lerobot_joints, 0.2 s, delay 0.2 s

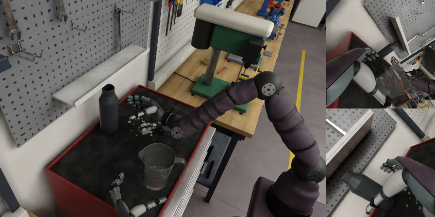R joints -14 41 -5 105 15 -57 65, 787 -123 127, 82 57 -1, 57 -82 0, 114, tips 15 -25 137, 21 109 140, 3 110 140, -13 110 136, -28 110 119. L joints 10 33 -20 106 94 79 -58, 557 156 91, -1 -100 0, -100 1 0, 114, tips 15 41 127, 21 -125 130, 4 -126 130, -13 -126 126, -30 -126 107. Torso joints 529. Camera 369 573 826, 28 -71 -65, -89 -45 12
{"right_j1.pos": -13.9, "right_j2.pos": 41.3, "right_j3.pos": -4.7, "right_j4.pos": 104.7, "right_j5.pos": 14.9, "right_j6.pos": -56.8, "right_j7.pos": 64.6, "right_grip.pos": 100, "right_thumb_x.pos": 14.8, "right_thumb_y.pos": -24.6, "right_thumb_z.pos": 137.0, "right_index_x.pos": 21.3, "right_index_y.pos": 109.4, "right_index_z.pos": 140.4, "right_middle_x.pos": 3.5, "right_middle_y.pos": 109.5, "right_middle_z.pos": 140.5, "right_ring_x.pos": -12.6, "right_ring_y.pos": 109.9, "right_ring_z.pos": 136.2, "right_little_x.pos": -27.9, "right_little_y.pos": 109.5, "right_little_z.pos": 119.0, "left_j1.pos": 10.4, "left_j2.pos": 32.7, "left_j3.pos": -20.0, "left_j4.pos": 106.3, "left_j5.pos": 94.1, "left_j6.pos": 78.8, "left_j7.pos": -57.7, "left_grip.pos": 100, "left_thumb_x.pos": 15.4, "left_thumb_y.pos": 40.6, "left_thumb_z.pos": 127.3, "left_index_x.pos": 21.1, "left_index_y.pos": -125.4, "left_index_z.pos": 130.3, "left_middle_x.pos": 3.9, "left_middle_y.pos": -125.6, "left_middle_z.pos": 130.2, "left_ring_x.pos": -12.6, "left_ring_y.pos": -126.1, "left_ring_z.pos": 125.6, "left_little_x.pos": -30.1, "left_little_y.pos": -126.4, "left_little_z.pos": 107.3, "t1.pos": 529.5}

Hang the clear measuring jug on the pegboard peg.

{"right_j1.pos": -13.8, "right_j2.pos": 42.2, "right_j3.pos": -4.5, "right_j4.pos": 103.7, "right_j5.pos": 15.2, "right_j6.pos": -56.8, "right_j7.pos": 64.5, "right_grip.pos": 100, "right_thumb_x.pos": 15.6, "right_thumb_y.pos": -23.8, "right_thumb_z.pos": 137.8, "right_index_x.pos": 20.5, "right_index_y.pos": 109.0, "right_index_z.pos": 140.7, "right_middle_x.pos": 3.5, "right_middle_y.pos": 109.7, "right_middle_z.pos": 140.5, "right_ring_x.pos": -12.6, "right_ring_y.pos": 110.1, "right_ring_z.pos": 136.2, "right_little_x.pos": -27.9, "right_little_y.pos": 110.8, "right_little_z.pos": 117.8, "left_j1.pos": 10.3, "left_j2.pos": 32.5, "left_j3.pos": -20.0, "left_j4.pos": 106.5, "left_j5.pos": 94.0, "left_j6.pos": 78.8, "left_j7.pos": -57.7, "left_grip.pos": 100, "left_thumb_x.pos": 15.3, "left_thumb_y.pos": 40.7, "left_thumb_z.pos": 126.6, "left_index_x.pos": 21.1, "left_index_y.pos": -125.9, "left_index_z.pos": 130.1, "left_middle_x.pos": 4.0, "left_middle_y.pos": -125.5, "left_middle_z.pos": 129.9, "left_ring_x.pos": -12.6, "left_ring_y.pos": -126.1, "left_ring_z.pos": 125.6, "left_little_x.pos": -30.4, "left_little_y.pos": -126.2, "left_little_z.pos": 107.6, "t1.pos": 529.5}
